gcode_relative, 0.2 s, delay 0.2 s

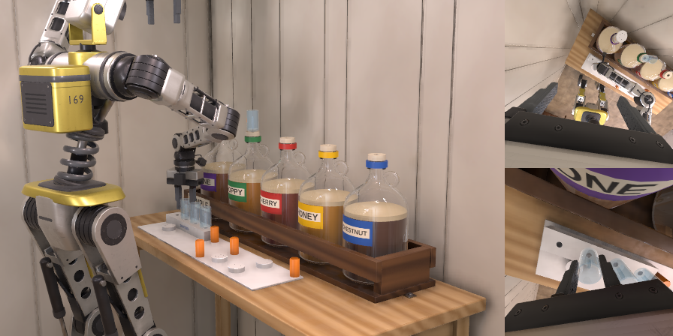R 410 32 80, 0 0 -100, 29 -96 0, 36. L 427 123 671, 0 0 -100, 0 -100 0, 110. Base. Camera -1051 -1481 589, 75 63 -18, 64 -77 -1

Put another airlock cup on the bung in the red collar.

T1 G91 G1 X0.1 Y-0.1 Z5.9 A0.0 B0.0 C0.0 S27.7
